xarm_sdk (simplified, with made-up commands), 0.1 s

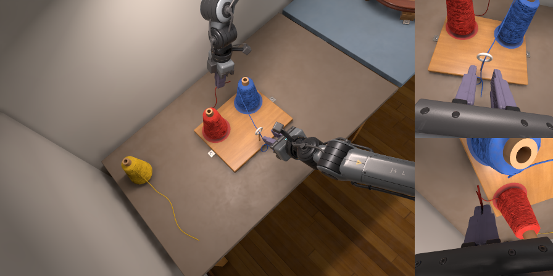R 486 -457 158, 26 3 -97, 10 99 6, 2. L 479 -182 146, 7 -74 -67, -100 -9 -1, 26. Base. Camera 734 125 1056, -9 -43 -90, -81 56 -19
right.set_servo_cartesian([486.4, -456.7, 157.7, 176.7, 14.6, 173.4])
right.set_gripper_position(18)
left.set_servo_cartesian([478.8, -182.2, 146.5, -179.5, -47.7, -85.1])
left.set_gripper_position(235)
base.move(0.0, 0.0, 0.0)

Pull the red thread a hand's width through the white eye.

right.set_servo_cartesian([504.5, -432.2, 179.4, 170.6, 17.2, 155.7])
right.set_gripper_position(0)
left.set_servo_cartesian([478.6, -181.7, 146.1, -179.5, -47.7, -85.1])
